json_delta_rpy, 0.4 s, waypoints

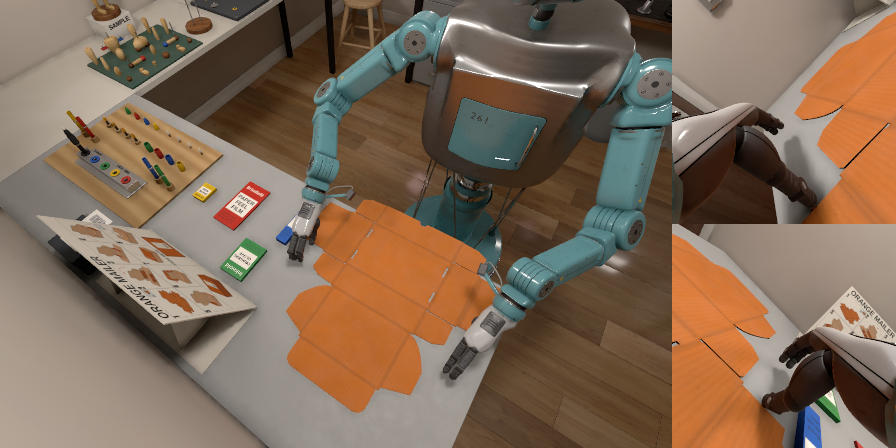R 571 -337 26, 30 0 -95, 95 1 30, 55, tips 15 12 125, 21 82 126, 4 82 125. L 650 112 30, 28 -8 -96, -92 26 -30, 96, tips 16 13 123, 21 -106 124, 4 -106 125. Base. Camera 930 -13 853, -47 -29 -83, -46 89 -5

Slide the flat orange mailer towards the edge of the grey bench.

{"right": {"position": {"x": -48.6, "y": 6.5, "z": -1.1}, "rotation": {"roll": 0.0, "pitch": 0.2, "yaw": 0.0}, "grip": 0.60, "thumb": {"thumb_x": 0.2, "thumb_y": -2.6, "thumb_z": 0.0}, "index": {"index_x": 0.0, "index_y": 0.2, "index_z": 0.0}, "middle": {"middle_x": 0.0, "middle_y": -0.7, "middle_z": -0.5}}, "left": {"position": {"x": -45.4, "y": 5.6, "z": -0.9}, "rotation": {"roll": 0.0, "pitch": 0.2, "yaw": 0.0}, "thumb": {"thumb_x": -0.5, "thumb_y": 0.0, "thumb_z": 0.1}}}
